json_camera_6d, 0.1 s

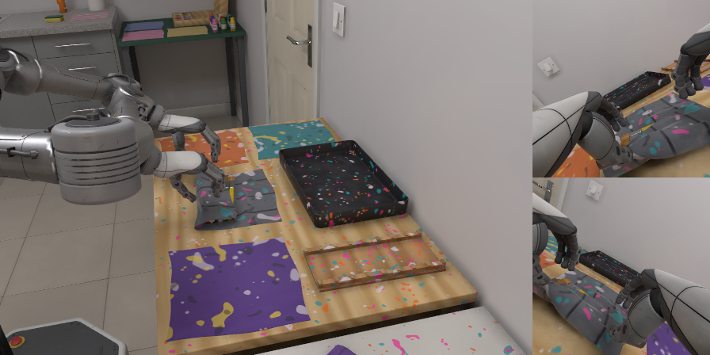R -146 31 1066, 29 70 65, 92 -39 2, 39, tips 14 23 134, 25 78 135, 7 78 135, -11 79 131. L -162 -43 1198, 36 85 38, -92 39 -2, 38, tips 14 -24 134, 25 -78 135, 7 -78 135, -11 -79 131. Base. Camera 1427, -4 -87 -49
{"right": {"position": [-0.146, 0.031, 1.066], "rotation": [-0.268, -0.593, 0.759, 0.920, -0.393, 0.017], "gripper": 0.039, "thumb": [0.014, 0.023, 0.134], "index": [0.025, 0.078, 0.135], "middle": [0.007, 0.078, 0.135], "ring": [-0.011, 0.079, 0.131]}, "left": {"position": [-0.162, -0.043, 1.198], "rotation": [0.163, 0.345, -0.924, -0.921, 0.390, -0.016], "gripper": 0.038, "thumb": [0.014, -0.024, 0.134], "index": [0.025, -0.078, 0.135], "middle": [0.007, -0.078, 0.135], "ring": [-0.011, -0.079, 0.131]}, "base": [0.000, 0.000, 0.000]}

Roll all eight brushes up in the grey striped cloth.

{"right": {"position": [-0.142, 0.020, 1.059], "rotation": [-0.261, -0.579, 0.773, 0.933, -0.356, 0.048], "gripper": 0.045, "thumb": [0.013, 0.020, 0.134], "index": [0.025, 0.081, 0.135], "middle": [0.007, 0.082, 0.135], "ring": [-0.011, 0.082, 0.131]}, "left": {"position": [-0.159, -0.055, 1.193], "rotation": [0.175, 0.360, -0.916, -0.937, 0.348, -0.042], "gripper": 0.043, "thumb": [0.013, -0.021, 0.134], "index": [0.025, -0.081, 0.135], "middle": [0.007, -0.081, 0.135], "ring": [-0.011, -0.082, 0.131]}, "base": [0.000, 0.000, 0.000]}
